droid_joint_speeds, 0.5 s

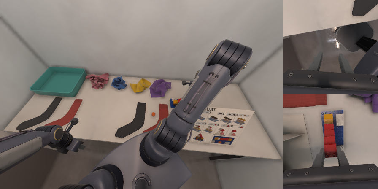R joints 61 22 -8 99 -7 39 -117, 209 -598 150, 0 -1 -100, 80 -60 1, 31. L joints -29 14 -25 137 -25 35 -27, 293 198 201, 0 0 -100, -80 -60 0, 44. Torso joints 587. Base. Head -33 55. Camera 33 -41 810, 49 -31 -82, -54 -84 0

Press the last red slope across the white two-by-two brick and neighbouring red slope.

[0.01, 0.05, 0.00, 0.01, 0.00, -0.07, 0.00, 1.00, 0.00, 0.00, 0.00, 0.00, 0.00, 0.00, 0.00, 0.60, 0.000, 0.000, 0.000, 0.000, 0.00, 0.00]
